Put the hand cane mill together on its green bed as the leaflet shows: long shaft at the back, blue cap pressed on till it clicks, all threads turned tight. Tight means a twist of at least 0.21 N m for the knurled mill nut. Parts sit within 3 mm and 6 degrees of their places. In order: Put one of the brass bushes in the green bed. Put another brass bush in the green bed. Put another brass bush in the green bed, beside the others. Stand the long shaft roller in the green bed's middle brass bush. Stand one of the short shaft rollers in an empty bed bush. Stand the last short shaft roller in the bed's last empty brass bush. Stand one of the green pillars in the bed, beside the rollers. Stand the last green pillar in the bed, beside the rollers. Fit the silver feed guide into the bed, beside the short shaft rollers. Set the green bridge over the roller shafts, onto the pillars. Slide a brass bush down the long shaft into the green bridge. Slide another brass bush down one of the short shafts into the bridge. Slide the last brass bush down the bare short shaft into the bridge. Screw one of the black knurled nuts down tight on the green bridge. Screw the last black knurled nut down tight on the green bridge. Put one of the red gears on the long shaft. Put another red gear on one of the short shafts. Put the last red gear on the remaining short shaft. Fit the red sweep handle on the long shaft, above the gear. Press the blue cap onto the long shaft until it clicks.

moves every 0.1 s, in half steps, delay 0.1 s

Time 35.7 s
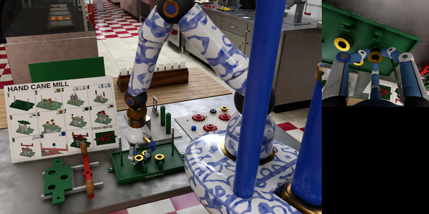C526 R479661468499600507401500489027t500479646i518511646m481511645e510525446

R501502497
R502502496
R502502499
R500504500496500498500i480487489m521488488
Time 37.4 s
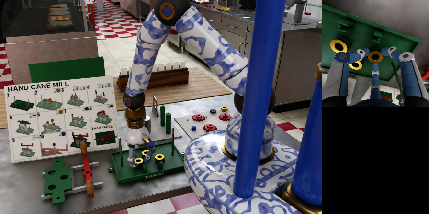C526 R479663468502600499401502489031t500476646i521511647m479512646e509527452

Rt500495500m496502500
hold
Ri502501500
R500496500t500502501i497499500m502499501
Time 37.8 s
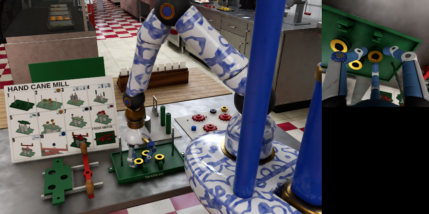C526 R479663468502600499401502489041t500471646i525514647m475514646e509527452

R501474502t500504501i495498500m503498501
R502448506t500504500m504498500
R500428522t500501499i499499499m502499499
R497420546500502500500t500509497i490494496m511494496
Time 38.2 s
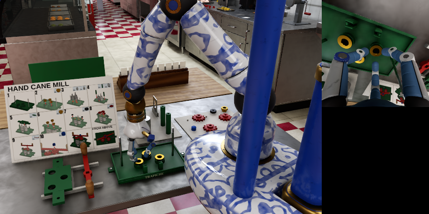C526 R479656470501600499401501489034t500475647i521512647m478513647e513523451

R495430578t500502500i498499500m502499500
R495442603500502500500t500505499i493496498m507496498
R492452617t500513494i484490491m516490491
R493458621500502500500t500499501i503501501m498501501
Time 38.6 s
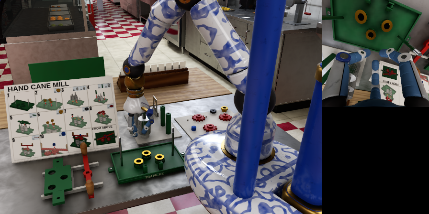C526 R477641488501600499401501490020t500480645i514509645m485509645e521518455

R495460620
R495462620503502501500
R492460619503504501500i505503502m495503502
R494460618
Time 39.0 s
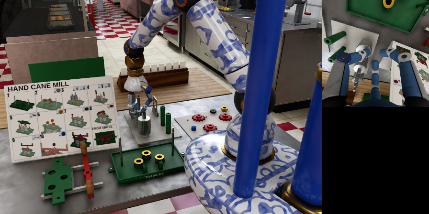C526 R476633512501600499400501491024t500479646i517510646m483510646e522521466

R495466613
R494472601501502502500
R495488574
R497504546
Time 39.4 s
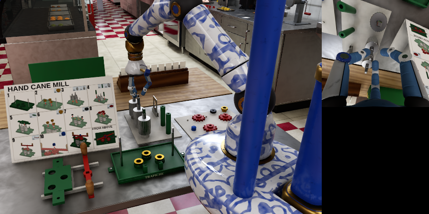C526 R474625538501600499400501493027t500478646i519511646m481511646e520530478

R499506520
hold
hold
hold
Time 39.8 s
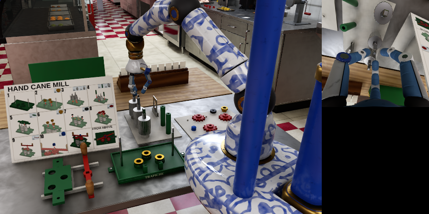C526 R474626542500600500400500493027t500478646i519511646m481511646e519533482

R501518502
R501534502
R499540503
R501540502e486516505
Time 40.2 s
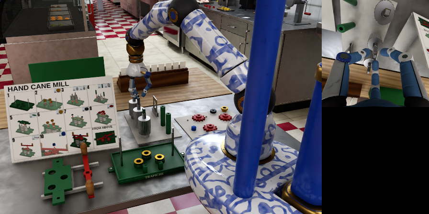C526 R474631543500600500400500493027t500478646i519511646m481511646e519534483

R500540500
R499540498t500503500i498499500m502499500
R502538499t500505500i496498500m504498500
R501534502
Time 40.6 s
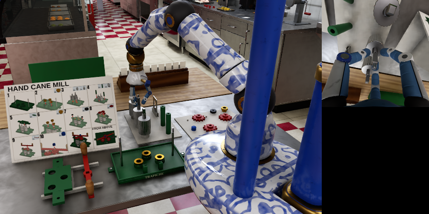C526 R474640543500600500400500493025t500480646i518510646m482510646e516538484

R500520500t500505500i496498500m504498500
R500506500t500505500i496498500m504498500
Rt500505500i496498500m504498500
Rt500499500i496498500m504497500
